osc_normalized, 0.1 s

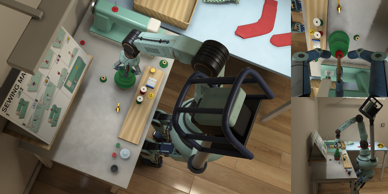R 350 -75 199, 1 0 -100, 94 -35 1, 45, tips 0 -31 133, 26 15 132, -26 15 132. Base. Camera 233 579 1637, -1 -36 -93, -93 -35 14

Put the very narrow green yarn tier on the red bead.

[-0.005, -0.012, 0.116, 0.000, 0.000, 0.000, 0.35, 0.000, 0.000, 0.000, 0.000, 0.000, 0.000, 0.000, 0.000, 0.000, 0.000, 0.000, 0.000]
